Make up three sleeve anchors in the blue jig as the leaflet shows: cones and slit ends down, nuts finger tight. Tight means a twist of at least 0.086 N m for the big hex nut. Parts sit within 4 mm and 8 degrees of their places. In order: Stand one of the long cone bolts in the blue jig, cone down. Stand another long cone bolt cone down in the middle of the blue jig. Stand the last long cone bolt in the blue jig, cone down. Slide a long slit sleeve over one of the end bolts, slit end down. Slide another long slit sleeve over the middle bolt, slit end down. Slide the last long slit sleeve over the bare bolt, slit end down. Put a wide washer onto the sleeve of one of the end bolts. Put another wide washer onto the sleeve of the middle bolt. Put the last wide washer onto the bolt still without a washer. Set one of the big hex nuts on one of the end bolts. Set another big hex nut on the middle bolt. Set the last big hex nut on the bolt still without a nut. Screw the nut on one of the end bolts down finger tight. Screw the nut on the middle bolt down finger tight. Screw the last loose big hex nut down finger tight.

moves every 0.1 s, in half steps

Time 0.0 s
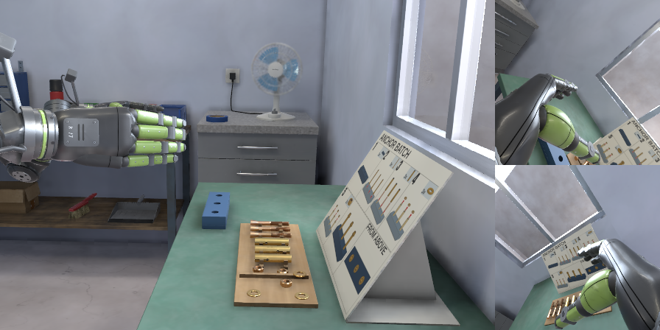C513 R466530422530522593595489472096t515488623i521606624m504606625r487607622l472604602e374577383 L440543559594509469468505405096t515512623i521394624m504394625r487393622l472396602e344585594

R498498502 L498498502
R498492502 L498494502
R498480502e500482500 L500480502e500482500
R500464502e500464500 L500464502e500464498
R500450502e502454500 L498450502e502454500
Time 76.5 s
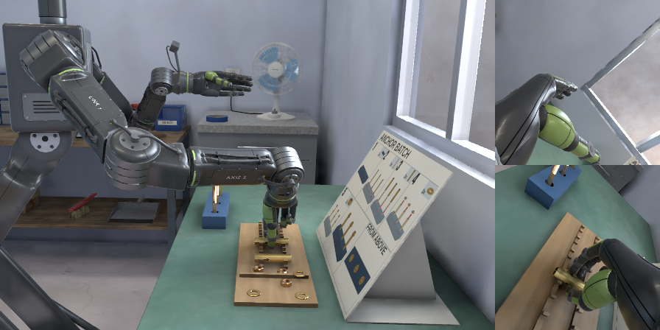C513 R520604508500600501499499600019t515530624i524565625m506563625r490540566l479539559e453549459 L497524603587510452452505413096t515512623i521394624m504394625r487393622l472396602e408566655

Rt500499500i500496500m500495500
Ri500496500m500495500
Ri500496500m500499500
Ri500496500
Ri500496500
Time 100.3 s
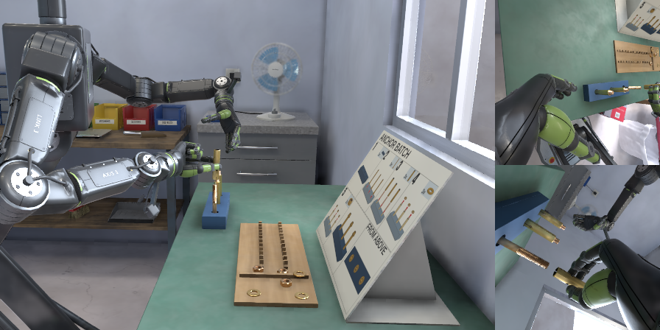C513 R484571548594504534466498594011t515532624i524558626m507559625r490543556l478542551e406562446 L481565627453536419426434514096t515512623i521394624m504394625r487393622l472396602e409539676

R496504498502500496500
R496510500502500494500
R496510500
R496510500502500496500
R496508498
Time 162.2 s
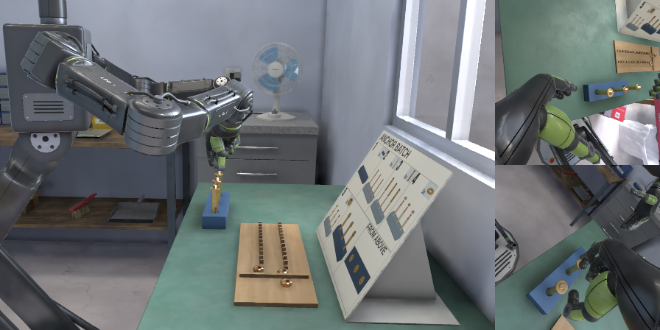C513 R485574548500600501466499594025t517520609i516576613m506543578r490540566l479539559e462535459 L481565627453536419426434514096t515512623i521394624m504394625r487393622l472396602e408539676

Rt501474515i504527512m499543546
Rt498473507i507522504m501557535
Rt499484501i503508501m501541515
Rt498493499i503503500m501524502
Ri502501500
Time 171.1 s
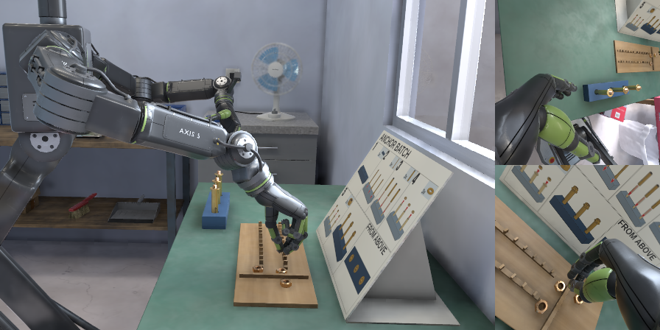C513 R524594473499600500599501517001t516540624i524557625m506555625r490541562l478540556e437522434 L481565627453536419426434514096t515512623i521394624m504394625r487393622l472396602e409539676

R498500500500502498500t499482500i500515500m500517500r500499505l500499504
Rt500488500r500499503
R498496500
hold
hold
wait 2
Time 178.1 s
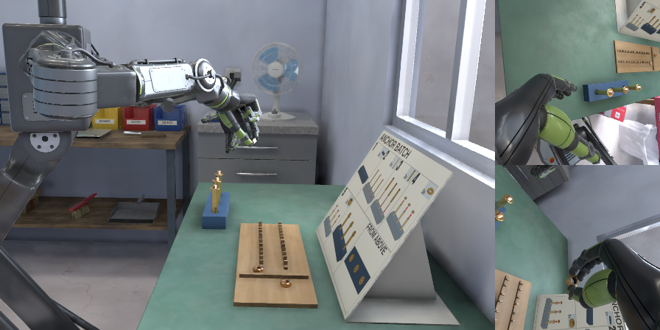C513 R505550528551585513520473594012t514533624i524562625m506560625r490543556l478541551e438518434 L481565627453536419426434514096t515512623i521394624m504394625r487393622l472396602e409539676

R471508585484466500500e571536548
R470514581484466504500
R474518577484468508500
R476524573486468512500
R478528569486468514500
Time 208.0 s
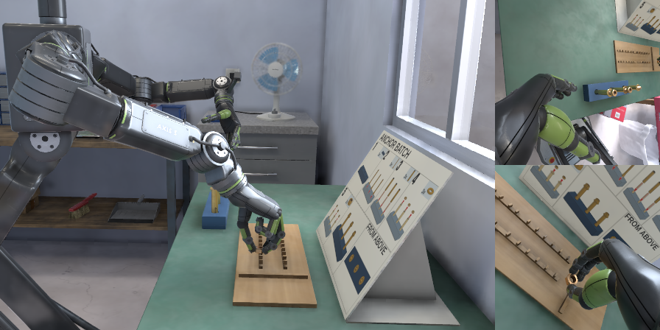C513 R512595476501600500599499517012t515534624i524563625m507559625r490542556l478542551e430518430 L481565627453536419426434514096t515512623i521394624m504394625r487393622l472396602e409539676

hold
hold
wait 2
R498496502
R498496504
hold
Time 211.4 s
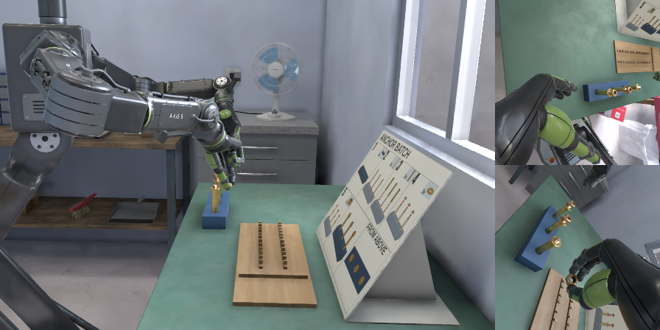C513 R493577529528595510508488599012t515534623i524563625m507559625r490542556l478542551e440524436 L481565627453536419426434514096t515512623i521394624m504394625r487393622l472396602e409539676

R485486546493470518500
R485490544493470518500
R485490544491470518500
R485492544491470518500e560514558
R485494544491472518500
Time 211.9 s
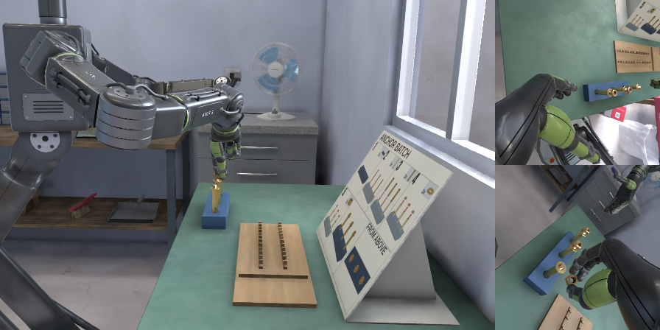C513 R489574541509599506481495598012t515534623i524563625m507559625r490542556l478542551e455530449 L481565627453536419426434514096t515512623i521394624m504394625r487393622l472396602e409539676

R485498542491474518500t501505499
R487508532494480512500
R493520518496488506500
R496520504
R496510498
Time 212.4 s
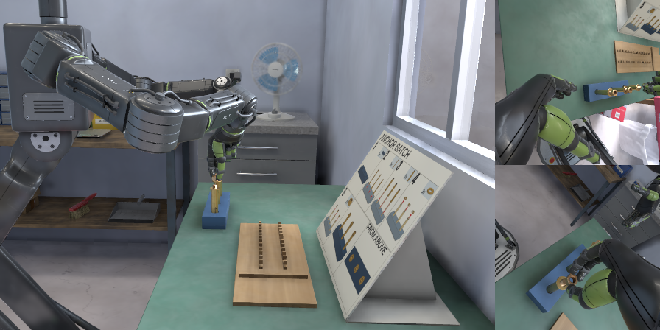C513 R486578548498600501466498594012t515533624i524563625m507559625r490542556l478542551e463534459 L481565627453536419426434514096t515512623i521394624m504394625r487393622l472396602e408539676

hold
R498498500
hold
R498500498t501509497i499493497m500498499
R496504496t501510497
R494508496t501511497i499492498m500497499
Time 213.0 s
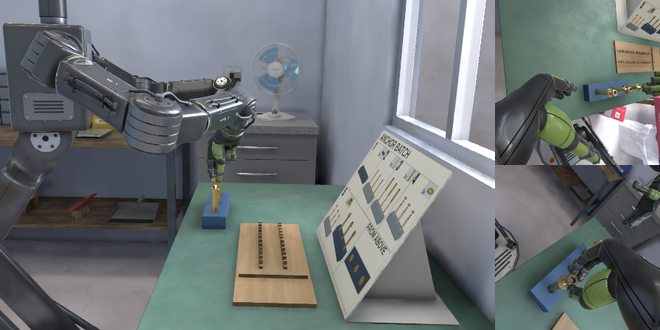C513 R486578547499600501466498594012t515534624i524563625m507559625r490542556l478542551e462534459 L481565627453536419426434514096t515512623i521394624m504394625r487393622l472396602e408539676

R496508498
R498506502
R500504504
R500504502
R500504502
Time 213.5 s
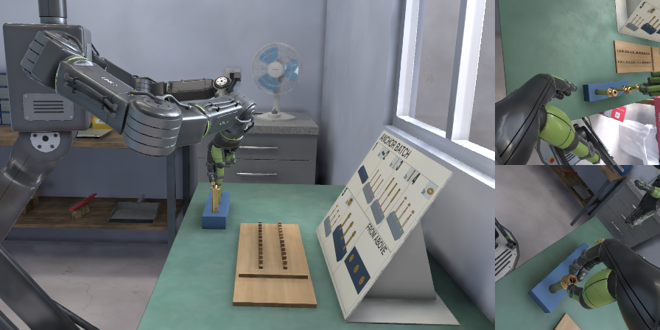C513 R486581548498600501466498594011t514534624i524563625m507559625r490542556l478542551e462535459 L481565627453536419426434514096t515512623i521394624m504394625r487393622l472396602e408539676

R500502502
Rt503512497i498491497m499496499
Rt503514496i498490497m499495498
Rt503516495i498489496
Rm500495497
R498502498t504516494m500495498
R496502498
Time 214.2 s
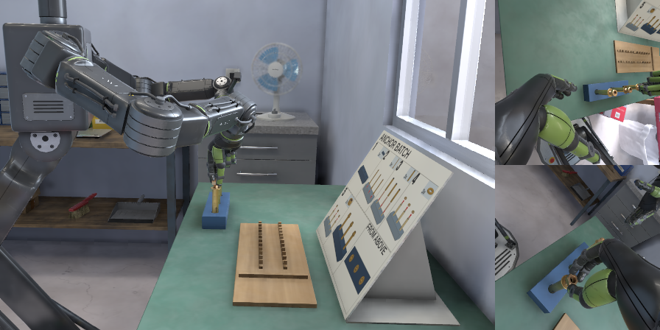C513 R486581548499600501466498594010t514535624i524562625m506558624r490542556l478542551e462535460 L481565627453536419426434514096t515512623i521394624m504394625r487393622l472396602e409539676

R496502496500524502500
R498502494498560502500
R496502494498582500500
R494504494498586500500
R492504496498586502500
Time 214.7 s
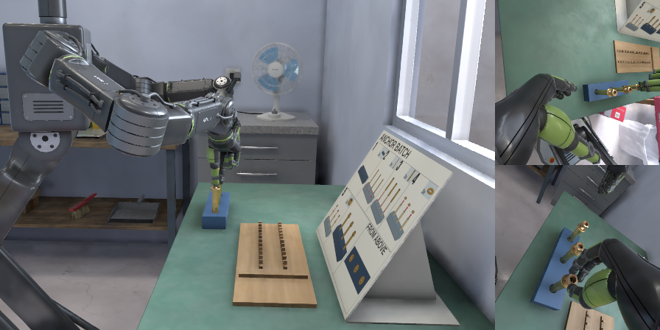C513 R486581547499600501518499598010t515535623i524563625m506558625r490542556l478542551e457534452 L481565627453536419426434514096t515512623i521394624m504394625r487393622l472396602e409539676

R492504496498586502500e482524495
R494504498496586502500e492536510
R494504498496590500500
R494504498496594500500
R494506500498596500500
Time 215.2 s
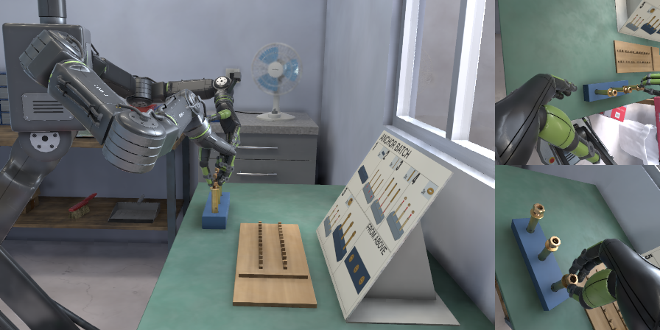C513 R485581547500600502585499553010t515535624i524562625m506557625r490542556l478542551e456543457 L481565627453536419426434514096t515512623i521394624m504394625r487393622l472396602e409539676

R496504500498582500500
R496504498496548500500
R496504498496518500500
hold
Ri498488496m500496499
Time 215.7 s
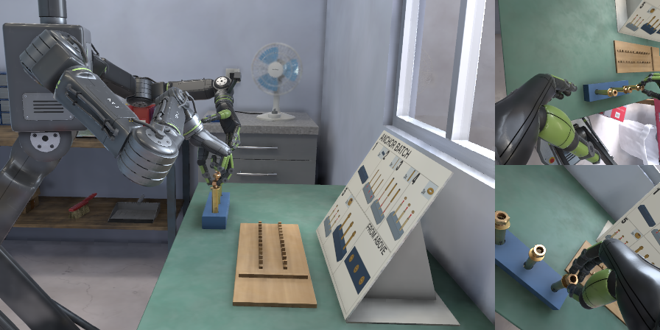C513 R485581547501600501599498517010t515535623i524562625m506557625r490542556l478542551e458550467 L481565627453536419426434514096t515512623i521394624m504394625r487393622l472396602e409539676

hold
Lr500504501
Li501500500m501500500r500524499l501512505
Li502500500m502500500r501557481l504543504
Li502500500r502558455l507562480
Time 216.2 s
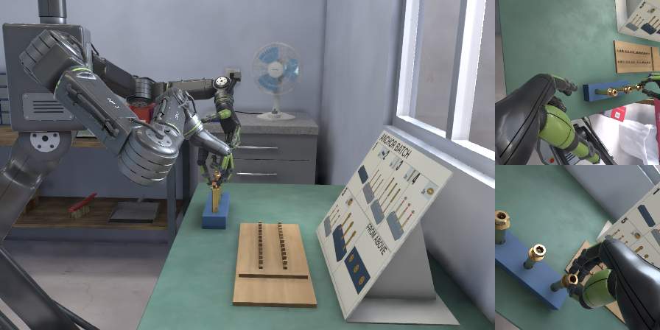C513 R485581547501600501599498517010t515535623i524562625m506557625r490542556l478542551e459550467 L481565627453536419426434514096t515512623i523395624m505394625r488440611l475428608e409539676

Lr503535451l505547456
Lr501509470l502519458
Ll500501480
Lr500500495l501499493
Rt502510497i498492497m500498499 Lr500500498l501500498
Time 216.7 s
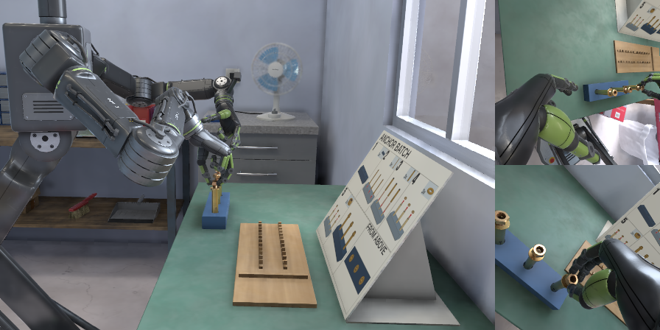C513 R485581547501600501599498517010t515535624i524562625m506557625r490542556l478542551e459550467 L481565627453536419426434514096t515512623i523394624m506394625r490460568l479461561e409539676

Rt501502500i500498500m500499500 Lr500500498l501500498
Rt500499500i500502500m500502500 Lr500500498
Rt500497500i500504500m500504500
R498502498t500494500i500507500m500510500r500500501l500500501 Ll500500499
Rt500492500i500508500m500510500r500500503l500499504
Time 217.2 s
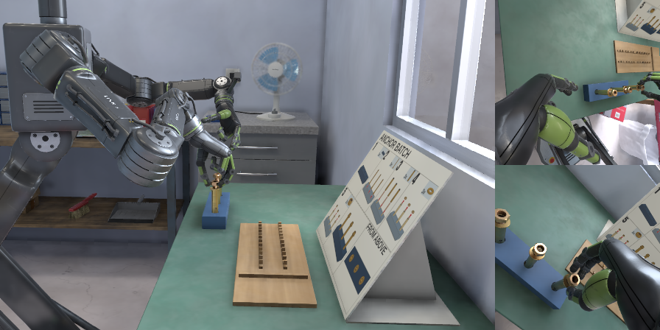C513 R485581547501600501599499517022t515529624i524569625m506565625r490542557l478541551e458550467 L481565627453536419426434514096t515512623i523394624m506394625r490460566l479461560e409539676

Ri500502500r500499503l500499503
Rr500498506l501498505 Lr500499500
Rl500500503
Rr500500504l500500503
R500494498r500500502l500500502
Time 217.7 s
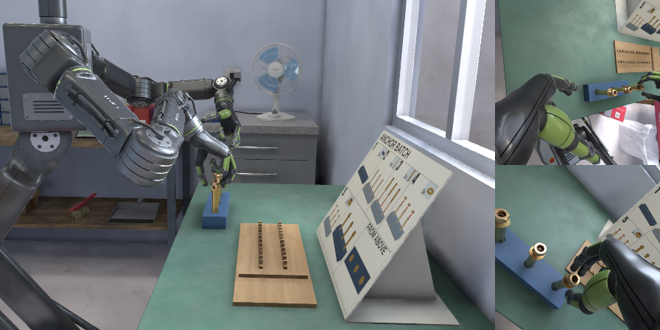C513 R485581547501600501599499517029t514525624i524569625m506569625r490541564l478540557e458550467 L481565627453536419426434514096t515512623i523394624m506394625r490460566l479461560e409539676

R500482498r500500502
R498470500r500500502
R498464500l501500501
R500464500r500500501
R498468498l500499501
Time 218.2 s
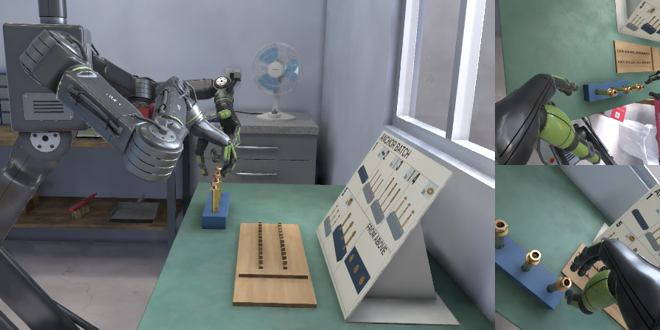C513 R485574547501600501599499517029t514525624i524569625m506569625r490541566l479540559e461548468 L481565627453536419426434514096t515512623i523394624m506394625r490460566l479461560e409539676

R498472498e512484502
R498484498
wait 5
R500498498
hold
hold
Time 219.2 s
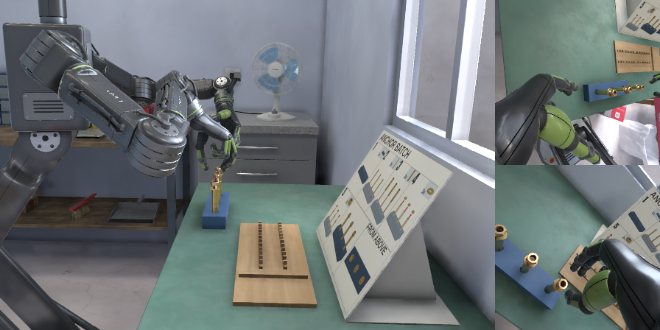C513 R485571547501600501599499517029t514525624i524569625m506569625r490540566l478539560e462546468 L481565627453536419426434514096t515512623i523394624m506394625r490460566l479461560e409539676

L498504488498496494500t500498501i500503501m500502500
L499510478494492486500t500488501i500515501m500512500
L499518468489490480500t500489501
L499522462487486474500t500487500i501511500m500512500
R498500498 L499526458485484472500t500488500i501510500m500512500
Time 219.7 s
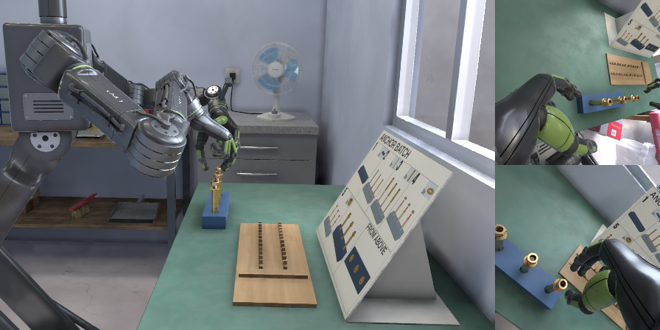C513 R485571547501600501599499517029t514525624i524569625m506569625r490540566l478539560e462546468 L481570620467535413415448511072t515497624i524411626m506408625r490460566l479461560e402544677

L501528458485484472500t500487500i500511500m500512500
L501530458485484472500t500486500i500511500m500512500
L499532458485484472500t500489500i500512500m500512500
L499532460485484472500t500490500i500507500m500512500
L499534460485484472500t500493500i500506500m500505500
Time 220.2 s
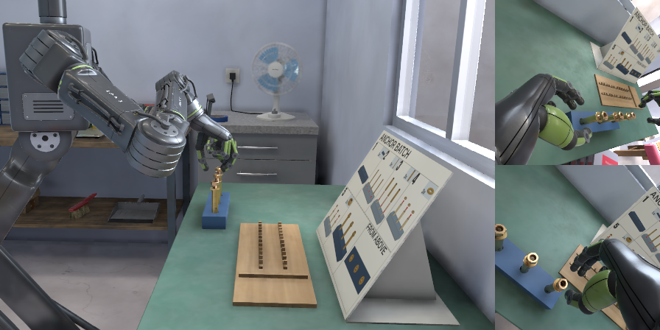C513 R485571547501600501599499517029t514525624i524569625m506569625r490540566l478539560e462546468 L483578609488528405404473504036t515479624i524428626m506428625r490460566l479461560e391555673

L499536462485484472500t500498500m500504500
L499538462485484472500t500501500m500501500
L499536464487486474500t500494499i499505499m500505499r500500499l500500499
L499534466487486476500t500498500i500501500m501501500l500499500
L499526474489488482500t500494499i500503499m500503499
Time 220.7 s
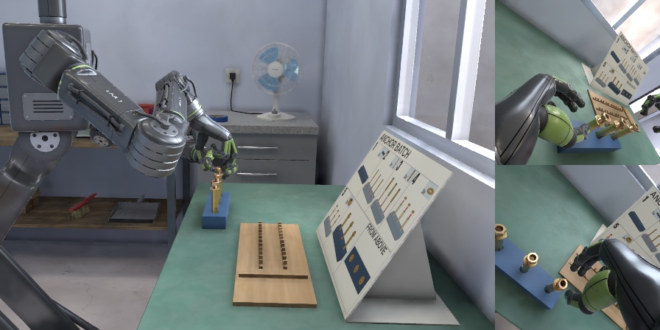C513 R485571547501600501599499517029t514525624i524569625m506569625r490540566l478539560e462546468 L484588599507516402400496492027t515475624i524432625m506432625r490460566l479461559e383571659

L497518482494492488500t500501500i500498500m500499500l500500501
L500508492i500498500
Lr500500501
L498496498500500498500
hold
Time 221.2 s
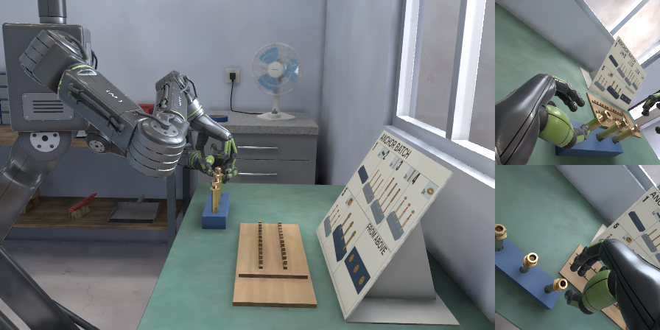C513 R485571547501600501599499517029t514525624i524569625m506569625r490540566l478539560e462546468 L484590598510514402401501490029t515475624i524431625m506431625r490460566l478461560e381575654

hold
hold
hold
L498498502
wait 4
R500496502500496498500
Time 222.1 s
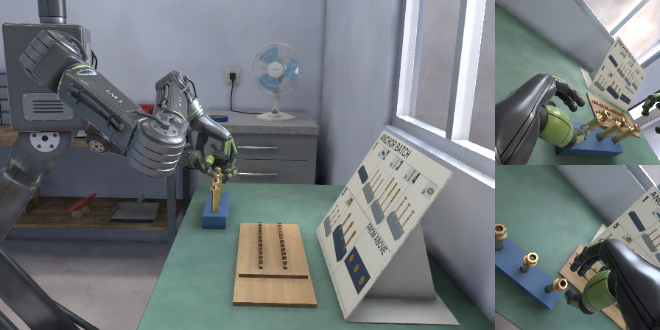C513 R485571547501600501599499517029t514525624i524569625m506569625r490540566l478539560e462546468 L484589598510514402401500490029t515475624i524431625m506431625r490460566l478461560e380575654

R506494506500490494500
R512492510500486488500
R516490516497480482500
R521486519495474478500
R525482523495468472500
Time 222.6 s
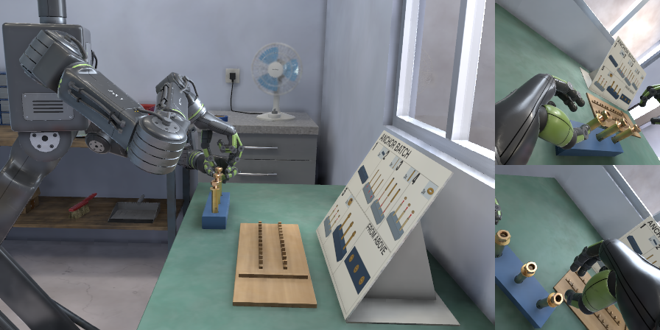C513 R490569551516599499592486535029t514525624i524569625m506569625r490540566l478539560e463545468 L484589598510514402401500490029t515475624i524431625m506431625r490460566l478461560e380575654

R529476527493462464500
R529472531489458458500
R529466535485452452500e502492496
R527460537480448445500e500492494
R523454539476446437500e502488492
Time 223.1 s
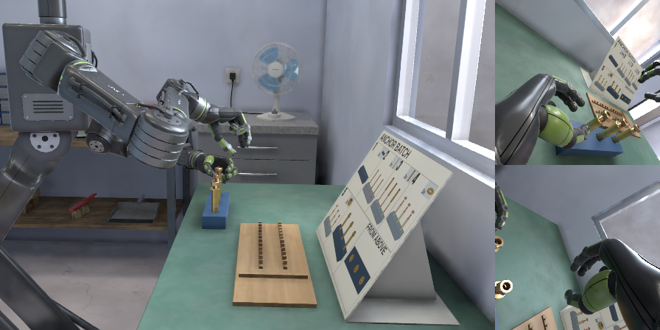C513 R500559560557582501556461573029t514525624i524569625m506569625r490540566l478539560e464542466 L484589598510514402401500490029t515475624i524431625m506431625r490460566l478461560e380575654

R517450541470444431500e504484490
R507446546466442423500e504482490
R495442548463440415500e502482490
R482444551459440407500e502482490
R466444553457440397500e504480492
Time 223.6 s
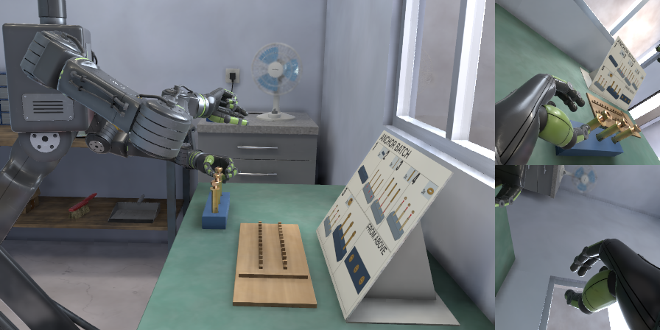C513 R500542574595523523481480596029t515525624i524569625m506569625r490540566l478539560e465537464 L484589598510514402401500490029t515475624i524431625m506431625r490460566l478461560e380575654

R450446556457438389500e504480494
R430450558458438381500
R412458559460438375500
R394472557464436365500
R384490552468434361500
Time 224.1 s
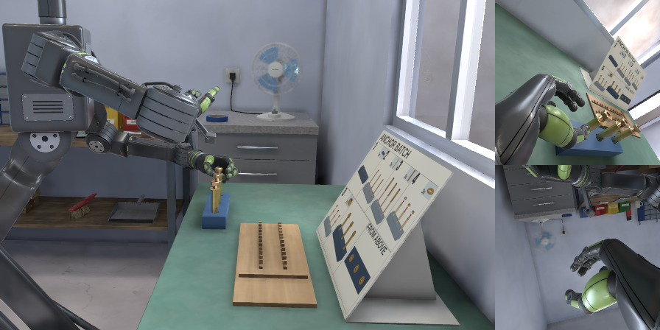C513 R476530592543449574458561567029t515525624i524569625m506569625r490540566l478539560e468531465 L484589598510514402401500490029t515475624i524431625m506431625r490460566l478461560e381575654

R381510544472434359500
R393530531474434361500
R411550519476436365500e529458541
R432564508478436367500e529454545
R460574497476438375500e525456545
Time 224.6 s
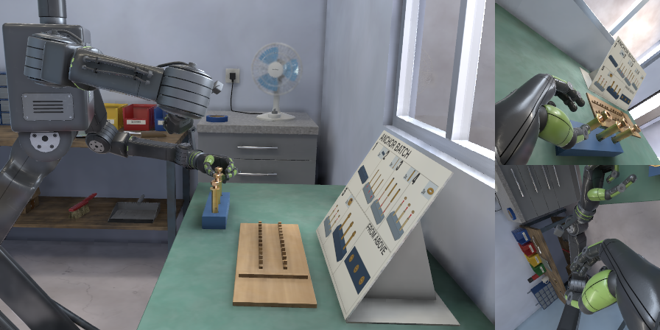C513 R448544598438485577533584543029t515525624i524569625m506569625r490540566l478539560e475521475 L484589598510514402401500490029t515475624i524431625m506431625r490460566l478461560e381575654

R492578488474442381500e521458543
R519576481475446387500e517456543
R541566479473450395500e515454542 Le502498504
R559552476471454403500e515454540
R571540476469458411500e509462538
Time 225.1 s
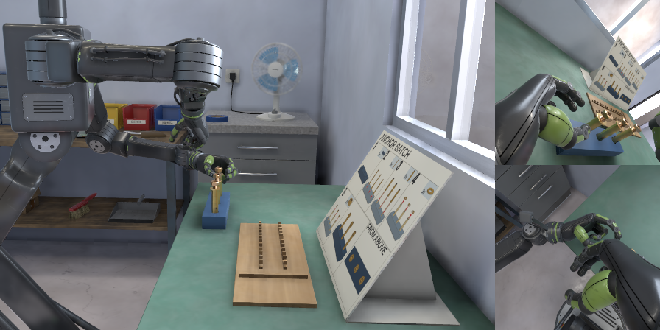C513 R458566592439570536575537554029t515525624i524569625m506569625r490540566l478539560e479510486 L484590598510514402401500490029t515475624i524431625m506431625r490460566l478461560e381575654

R575522478472464419500e507460530 L498496498500500500500
R575510480474470429500e505466528
R572498484476476439500e503470526
R562494484478482449500e501476524
R552488486481486457500e501480518
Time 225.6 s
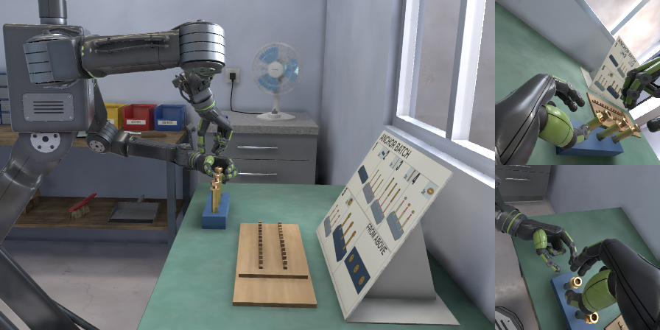C513 R479568586486599507574506567029t515525624i524569625m506569625r490540566l478539560e480501492 L484590598510514402401500490029t515475624i524431625m506431625r490460566l478461560e380575654

R540486491485490468500e500484514
R526490493489492478500e500490510
R512492496496496488500
R504496498
hold
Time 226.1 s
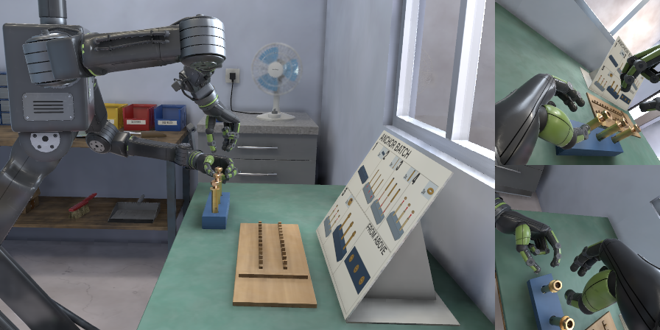C513 R485566585500600500571500570029t515525624i524569625m506569625r490540566l478539560e480498494 L484590598510514402401500490029t515475624i524431625m506431625r490460566l478461560e381575654

R498500498500500500500
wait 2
R496500498
R496512498
R496524496
R498526496
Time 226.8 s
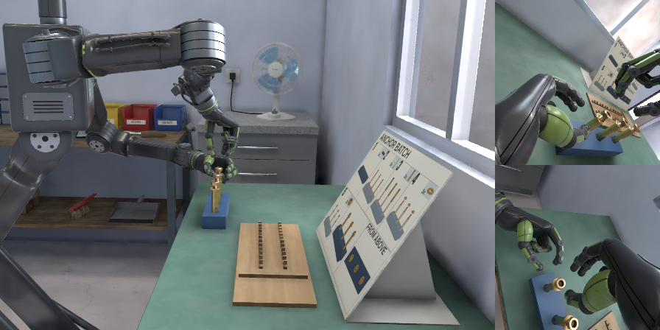C513 R485570585500600500571500570029t515525624i524569625m506569625r490540566l478539560e481500495 L484590598510514402401500490029t515475624i524431625m506431625r490460566l478461560e381575654

R498522498
hold
R498502498
hold
hold
R498506502 L498502486
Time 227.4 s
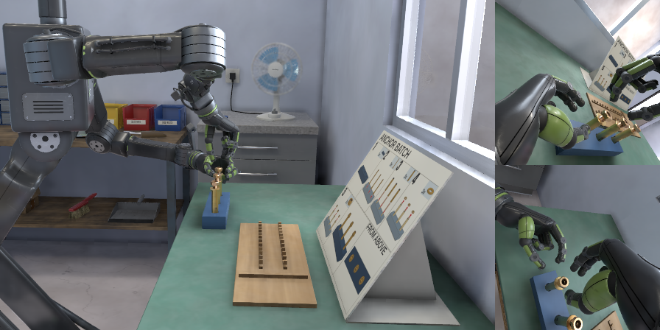C513 R485573585500600500571500570029t515525624i524569625m506569625r490540566l478539560e481503495 L484590598510514402401500490029t515475624i524431625m506431625r490460566l478461560e381575654

R496514506500502500500 L497508472
R496510504500506500500 L497508466
R498504500500508498500 L497506470
R498508498500506498500 L497504472
R496518498 L499502474
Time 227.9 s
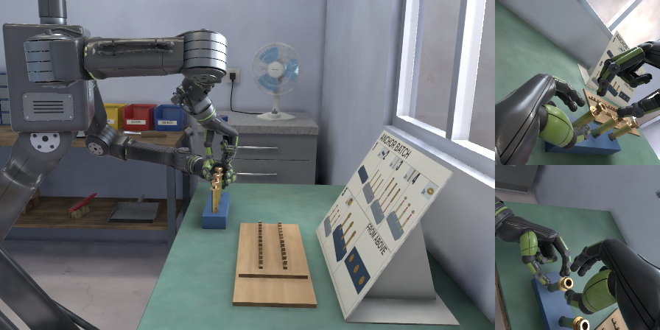C513 R485576586500600500574500567029t515525624i524569625m506569625r490540566l478539560e481505497 L484592590510514401401500490029t515475624i524431625m506431625r490460566l478461560e381577651

R498524498 L501500478
R498522498 L501500480
R498512498 L500500486
hold
hold
hold
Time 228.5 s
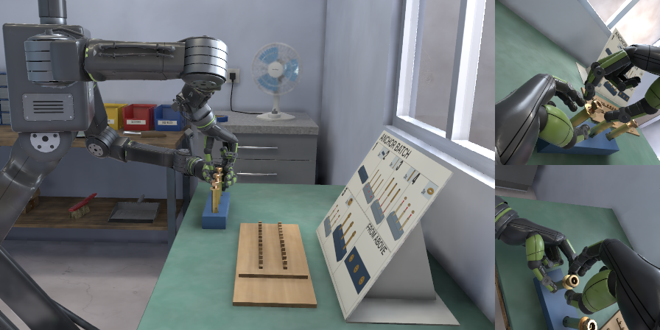C513 R484580586500600500574500567029t515525624i524569625m506569625r490540566l478539560e481508498 L484592587510514402401500490029t515475624i524431625m506431625r490460566l478461560e382578649

Lt500496500i500504500m500504500
hold
Lt500496500i500505500m500504500
Lt500497500i500505500m500504500
Lt500497500i500505500m500504500
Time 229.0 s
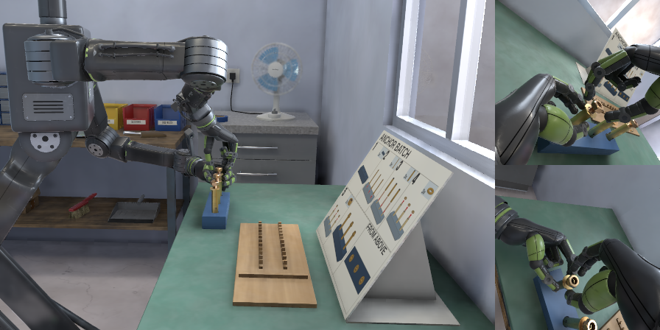C513 R484580586500600500574500567029t515525624i524569625m506569625r490540566l478539560e481508498 L484592587510514402401500490018t515470624i524438625m506437625r490460566l478461560e382578649

Lt500497500i500505500m500504500
Lt500497500i500505500m500504500
Lt500501500i500500499m500504500
Lt500497499i500502499m500501499
Lt501489497i499505498m500503498r500500498l501500498
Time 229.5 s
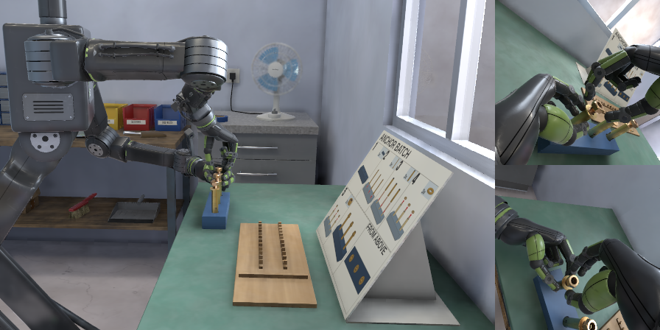C513 R484580586500600500574500567029t515525624i524569625m506569625r490540566l478539560e481508498 L484592587510514402401500490014t515470624i524440625m506440625r490460566l478461560e382578649

Lt501482495i498508498m500506497r500500497
Lt502482494i498509497m500507497r500500497l501500497
Li498510497m499508497r500500497
Li499511497r500500497l501500497
Lr500500497
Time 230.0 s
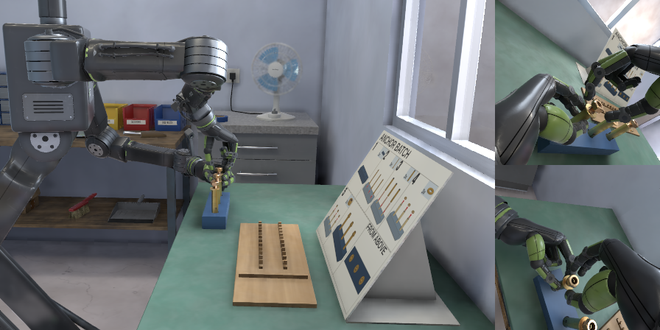C513 R484580586500600500574500567029t515525624i524569625m506569625r490540566l478539560e481508498 L484592587510514402401500490011t515467624i524441626m506441625r490460561l479461556e382578649

Li498511496r500500497l500500498
Lr500499497l500500498
hold
L498500498m500507497r500499498l500499498
L498502498
L498504498
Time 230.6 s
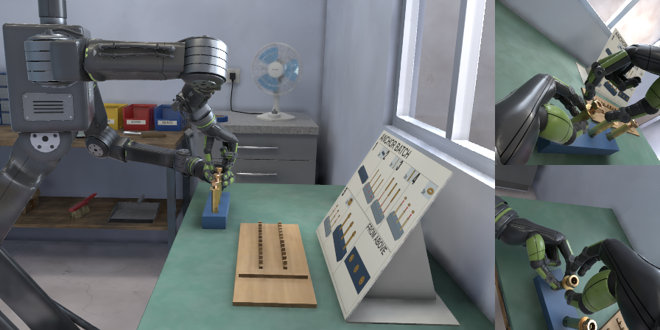C513 R484580586500600500574500567029t515525624i524569625m506569625r490540566l478539560e481508498 L484592587510514402401500490011t516467624i524441626m506441625r490459558l479460552e382578649

Lt501483495r499499499l500499499
hold
hold
R500500500t500504500i500496500m500496500 Lr500499499l500499499
R502500500
R500500500i500496500m500496500
